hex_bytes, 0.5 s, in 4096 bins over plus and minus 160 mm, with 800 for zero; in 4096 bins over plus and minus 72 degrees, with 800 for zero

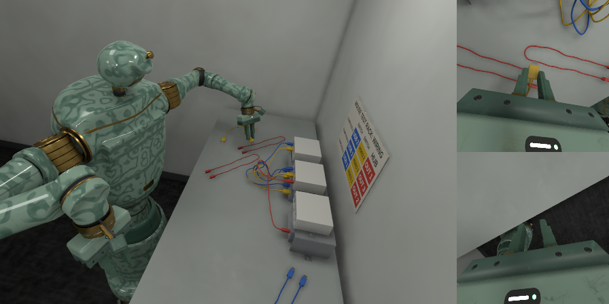R -203 541 287, 15 98 -8, -46 0 -89, 30. L 162 695 1055, 19 94 -28, -81 -1 -59, 20. Base. Camera 793, 4 60 80, 100 -7 0

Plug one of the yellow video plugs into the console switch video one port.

800800800800800800BADB6A63CB6C9A29664F8FFF800800800
